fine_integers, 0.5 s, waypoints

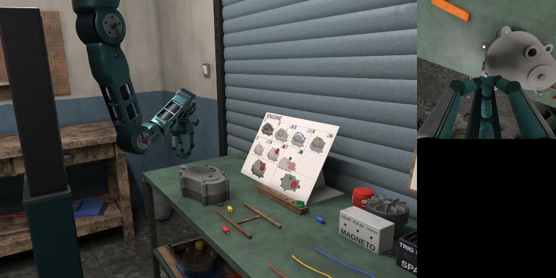R 380 197 146, 0 -1 -100, -11 -99 1, 0, tips 0 -8 152, 7 4 153, -7 4 152. Base. Camera -109 -996 520, 44 87 -24, 89 -46 -5
38026,19749,14610,31312,-1684,-70,0,0,-831,15241,657,379,15322,-678,391,15220,0,0,0

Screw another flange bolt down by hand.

37039,19588,14210,31480,49,38,0,0,-470,15053,91,41,14999,-289,140,15002,3,-1,7
